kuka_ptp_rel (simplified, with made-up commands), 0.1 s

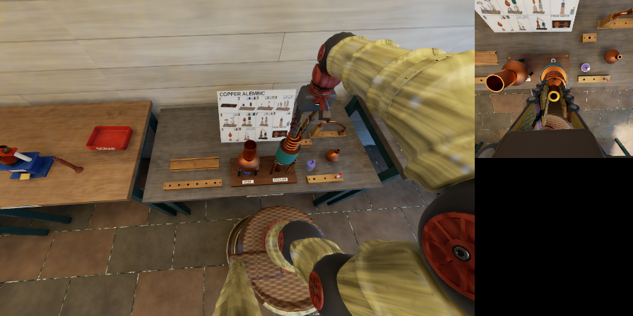R joints 10 -20 24 107 0 68 -11, 410 -68 372, 0 0 -100, 1 -100 0, 21. Torso joints 120. Base. Camera 38 187 872, 47 -3 -88, -6 -100 0

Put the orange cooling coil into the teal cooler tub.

PTP_REL {A1 -0.11, A2 0.04, A3 0.67, A4 0.65, A5 0.00, A6 -1.35, A7 0.10}
GRIP(15.2)
